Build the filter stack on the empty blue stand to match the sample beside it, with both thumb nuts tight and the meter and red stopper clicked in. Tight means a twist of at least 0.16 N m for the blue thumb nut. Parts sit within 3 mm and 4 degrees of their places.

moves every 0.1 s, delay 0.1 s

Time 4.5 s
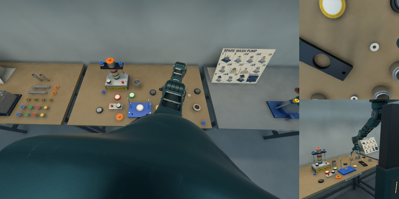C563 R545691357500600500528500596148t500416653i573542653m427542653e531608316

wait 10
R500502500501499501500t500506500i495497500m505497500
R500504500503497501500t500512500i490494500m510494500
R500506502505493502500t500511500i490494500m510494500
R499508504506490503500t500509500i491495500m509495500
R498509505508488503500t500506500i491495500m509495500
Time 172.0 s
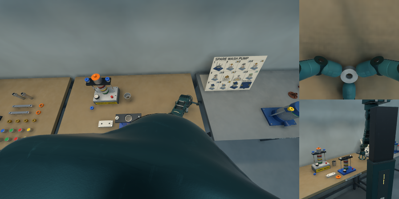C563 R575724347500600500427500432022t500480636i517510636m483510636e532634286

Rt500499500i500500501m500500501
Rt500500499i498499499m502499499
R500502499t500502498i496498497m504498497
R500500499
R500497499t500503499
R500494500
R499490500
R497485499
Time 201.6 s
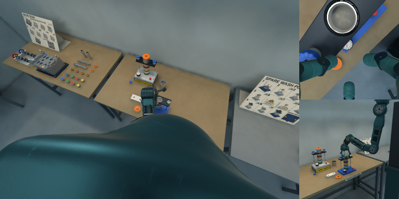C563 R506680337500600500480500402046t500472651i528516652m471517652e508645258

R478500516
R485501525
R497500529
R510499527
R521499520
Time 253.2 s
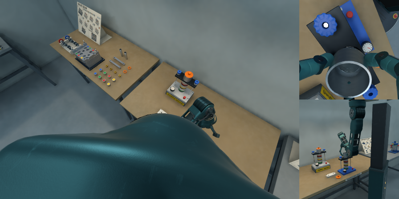C563 R574671293490599492402491516051t500466652i529517652m471517652e521644260

R496502497505500493500
R495502497505500493500
R496504497503500495500
R498505498502500497500
R499506500
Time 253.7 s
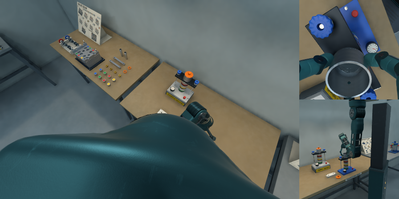C563 R572672292500600499401501515051t500466652i529517652m471517652e514646254

R499505500
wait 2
Rt500514496i483490494m517490494
Rt500501500i498499500m502499500
Rt500499500i501500500m499500500
Rt500499500i501501500m499501500
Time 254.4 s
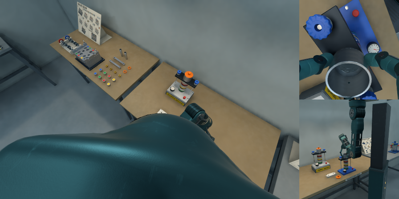C563 R572673291501600500401501515053t500464653i530517653m470517653e513646252

R500501500t500499500i501501500m499501500
Rt500498500i502501500m498501500
Rt500492500i508504500m492504500
Rt500489500i509505500m491505500
Rt500493500
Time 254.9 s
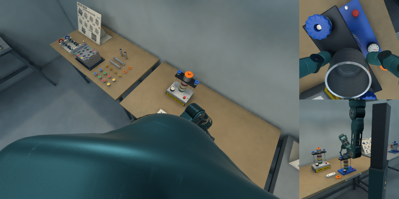C563 R572674291501600500401501515064t500458653i535520653m465520653e513646252

hold
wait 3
R500499500
R500493500
R500481500500502500500
R497472497500503500500
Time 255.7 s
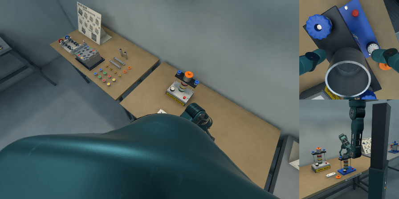C563 R572672291501600500401501516076t500453653i540523652m460523653e513646253

R492470491500504500500
R484477484500505501500
R475487479500505501500
R469500479499505500500
R464512485499505500500
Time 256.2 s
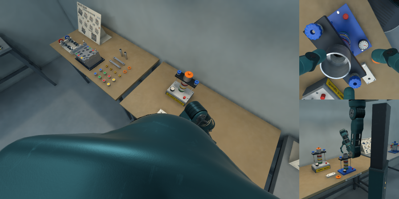C563 R565660285501600501403501523076t500453653i540523652m460523653e513646253

R463523495500505501500
R465533506500503501500
R468540514500502501500
R470542519
R473543522500501500500
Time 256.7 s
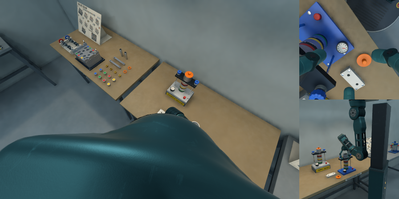C563 R546674284501600500405501530076t500453653i540523652m460523653e503645237

R475544523501501500500
R476544524501501501500
R478543525
R483538523501501501500
R488532519
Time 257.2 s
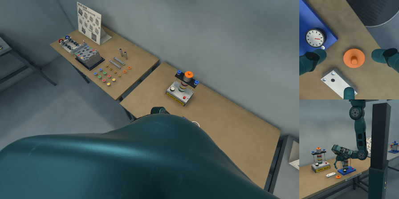C563 R532698296501600499405501532076t500453653i540523652m460523653e507645237

R493522513
R497509506
hold
R500500500
hold
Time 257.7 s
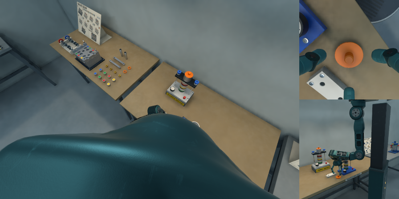C563 R529707302501600500406500533076t500453653i540523652m460523653e508646242

hold
hold
hold
R501499501
hold
hold
